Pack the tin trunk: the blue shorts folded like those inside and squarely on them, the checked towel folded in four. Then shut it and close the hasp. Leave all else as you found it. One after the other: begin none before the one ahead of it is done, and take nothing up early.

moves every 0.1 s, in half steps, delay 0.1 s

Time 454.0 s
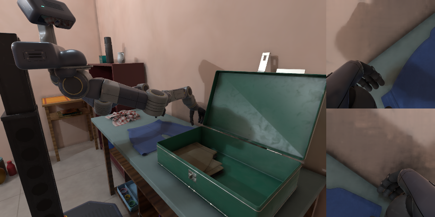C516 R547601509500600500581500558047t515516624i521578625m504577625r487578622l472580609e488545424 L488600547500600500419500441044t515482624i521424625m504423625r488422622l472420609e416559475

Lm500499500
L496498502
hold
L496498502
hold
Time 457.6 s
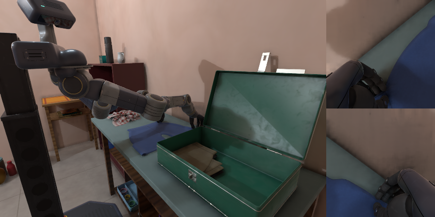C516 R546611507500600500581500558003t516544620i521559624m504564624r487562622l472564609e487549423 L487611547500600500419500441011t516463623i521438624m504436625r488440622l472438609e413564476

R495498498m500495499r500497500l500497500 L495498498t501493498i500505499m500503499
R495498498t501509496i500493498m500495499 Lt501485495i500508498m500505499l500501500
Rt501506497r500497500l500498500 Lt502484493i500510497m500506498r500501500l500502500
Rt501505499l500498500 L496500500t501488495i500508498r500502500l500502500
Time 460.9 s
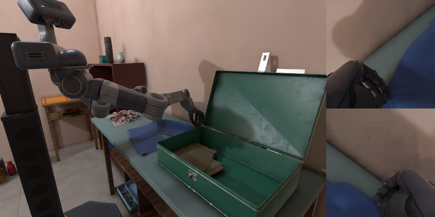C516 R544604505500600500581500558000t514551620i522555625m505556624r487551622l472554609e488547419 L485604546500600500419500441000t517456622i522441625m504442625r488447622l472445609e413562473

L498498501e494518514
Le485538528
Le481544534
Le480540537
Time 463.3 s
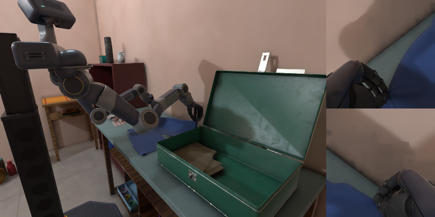C516 R541591503503600502580496561000t515551620i522555625m505556624r487551622l472554609e477566424 L484598545505600503419506441000t517456622i522441625m504442625r488447622l472445609e401581490

R469454477503496496500 L480474487504500494500
R465456475503498496500 L480474486505502496500
R462458472503498496500 L477476485505500496500
R459462471503496496500 L476476483504500494500
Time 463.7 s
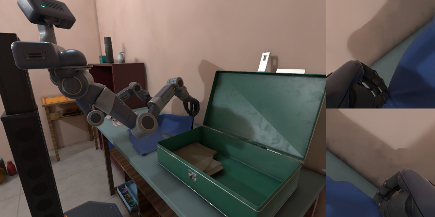C516 R534582497507600505578492562000t515551620i522555625m505556624r487551622l472554609e476569418 L480593542509599507419511442000t517456622i522441625m504441625r488447622l472445609e397584488

R456464470503496496500 L475478481504500494500
R455468467503496496500e490512471 L473482482504500494500
R451472464 L471484481505500496500
R450474462502496499500 L470484479505500496500
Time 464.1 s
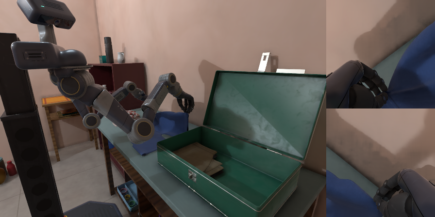C516 R525575490509599507576488564000t515551620i522555625m505556624r487551622l472554609e473573412 L475589538513599510420517442000t517456622i522441625m504441625r488447622l472445609e391587487

R448478463503496496500 L469486477502500495500
R448482461503496496500 L468490476502500495500
R447486459503496496500 L467492478504500494500
R446490457503498496500 L466494476505500496500
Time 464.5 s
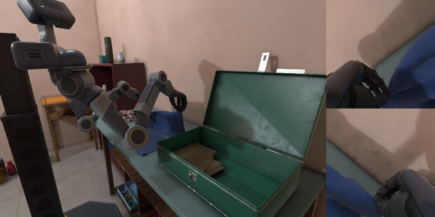C516 R514571481512599510574484566000t515551620i522555625m505556624r487551622l472554609e467578406 L469586533518598512421522443000t517456622i522441625m504441625r488447622l472445609e383591487

R444494458503498496500e464524473 L468494476505500496500i498516494
R444498458502496499500 L468498476504500494500
R444502458502496499500 L465502475504500494500
R444508458503496496500 L465504475505500496500m501509496
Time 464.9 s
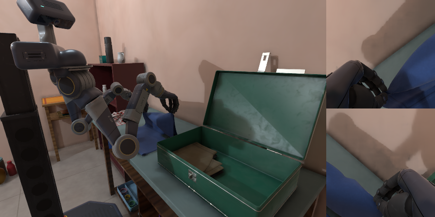C516 R500571471515598514572480567000t515551620i522555625m505556624r487551622l472554609e457584401 L461586526522596516422528444000t516456622i520441625m504442625r488447622l472445609e373594488

R444512458503496496500 L466504476505500496500
R447516459503496496500 L466508476504500494500t502479490
R447520459 L468510476502500495500
R448524461502496499500 L469514477502500495500
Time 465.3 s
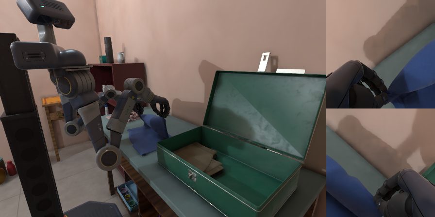C516 R490574463517597516570477568000t514551620i522555625m505556624r487551622l472554609e437593401 L455588522526595519423532444000t516456622i520441625m505442625r488447622l472445609e361597493

R450528462503496496500 L470516479505500496500
R452530466503498496500 L470518479505500496500r500501500
R455532467503498496500 L470518479504500494500
R458538469503496496500 L472522480504500494500
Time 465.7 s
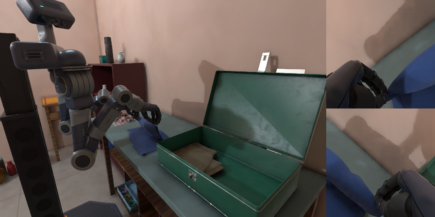C516 R479582454519596520567472569000t514551620i522555625m505556624r487551622l472554609e406596419 L448592517531593522425538446000t516456622i520441625m505442625r488448622l472445609e349597501

R461542470503496496500 L475524481503500496500
R464546471503496496500 L478526482503500496500
R464548473501496497500e432444575 L480528483504502494500
R470550475501496497500e451450560 L481530485504500494500
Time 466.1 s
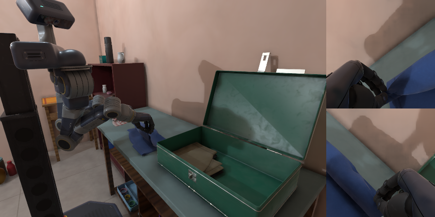C516 R473591449521595522565469570000t514551620i522555625m505556624r487551622l472554609e384585440 L445597513534591524426541447000t516456622i520441625m505442625r488448622l472445609e339595510

R474552479503496496500e466460544 L482530486505500496500
R478554482503496496500e475468530 L485532487505500496500l500501500e479488535
R481554485504496498500e484476521 L488532490504500494500
R488536490502498499500e492488511 L493520495
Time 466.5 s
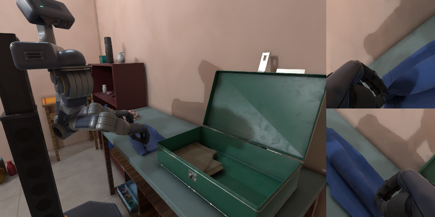C516 R468603445522594525562466571000t514551620i522555625m505556624r487551622l472554609e378577448 L442604511538589527428546448000t516456622i520441625m505442625r488448622l472446609e334592517

L496506497
hold
L499500498
L499500498
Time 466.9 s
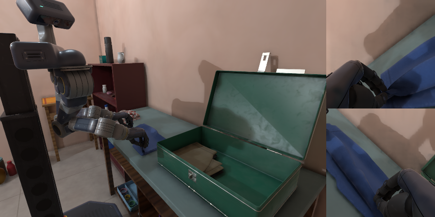C516 R467604445523594525562466571000t514551620i522555625m505556624r487551622l472554609e378577448 L441605511538589527428547448000t516456622i520441625m505442625r488448622l472446609e334592518

hold
R499500498
R501500497 L500498496502500499500
hold
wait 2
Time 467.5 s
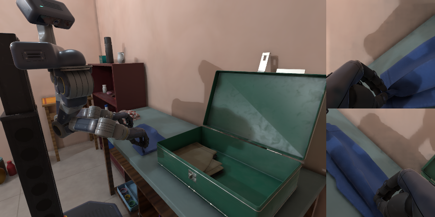C516 R468604444522594525562466571000t514551620i522555625m505556624r487551622l472554609e378577448 L441605510538588527429547448000t516456622i520441625m505442625r488448622l472446609e334592518

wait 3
R496508495 L496506495503500496500
R492514493 L490512494504500494500
R489516492 L487514491505500493500
R490516494 L487512491505500493500
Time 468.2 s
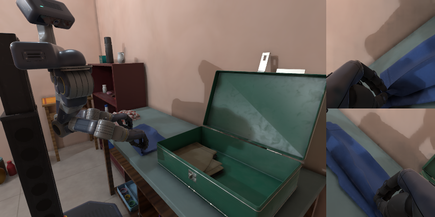C516 R466607443523594525562466571000t514551620i522555625m505556624r487551622l472554609e377576449 L440607510542586530430551450000t516456622i520441625m505442625r488448622l472446609e333591520

R494512496 L493508495
R496504497
hold
hold
Rt504515492
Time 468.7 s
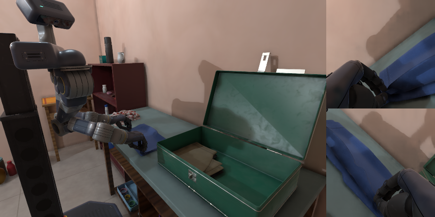C516 R466608443523594525562466571000t514551620i522555625m505556624r487551622l472554609e377576449 L439608509543585531431553450000t516456622i520441625m505442625r488448622l472446609e332590521

Rt503508496i499490496m500497499r500503500l500503500 Lt501486494i500512496m500506497r499497500l500497500
Rt501492502i499500499m499502500r500507500l500505500 Lt500501500i500504499m500500499r499493500l500493500
Rt501482504i500506500m499506501r500510500l499509500 Lt499511502i500498500m499497500r500493500l499492500
Rt501481504i500507500l500508500 Lt499513502i500497500m500496500r500493500l500493500
Ri500505501m500504501r500505500 Lt499512502i500496500m500497500l501496500
